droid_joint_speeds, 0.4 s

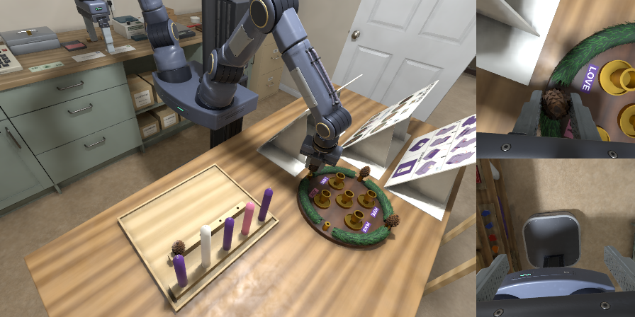R joints -39 16 -3 93 -15 83 40, 373 -57 336, 0 0 -100, 0 -100 0, 110. L joints 59 26 -33 91 -3 52 114, 58 639 89, -26 -8 -96, -28 96 0, 31. Torso joints 583. Base. Camera 667 812 643, -55 -46 -69, -70 71 9

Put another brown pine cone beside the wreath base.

[0.00, 0.00, 0.00, 0.00, 0.00, 0.00, 0.00, 0.00, 0.02, 0.04, 0.01, 0.01, 0.02, -0.05, -0.01, 1.00, 0.000, 0.000, 0.000, 0.000]
